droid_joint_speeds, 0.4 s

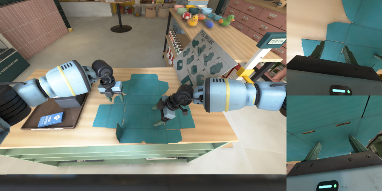R joints 112 35 -112 100 -83 38 -32, 484 -66 18, 1 51 -86, -100 1 0, 90. L joints 103 30 -86 81 -99 79 -132, 575 155 48, 0 -10 -100, -5 -99 10, 60. Torso joints 390. Base. Head 0 50. Camera 195 0 539, 64 0 -77, 0 -100 0

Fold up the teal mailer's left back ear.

[0.00, 0.00, 0.00, -0.01, 0.01, 0.00, -0.01, 0.18, -0.10, -0.20, -0.02, -0.45, -0.03, -0.13, -0.24, 0.45, 0.000, 0.000, 0.000, 0.000, 0.00, 0.00]
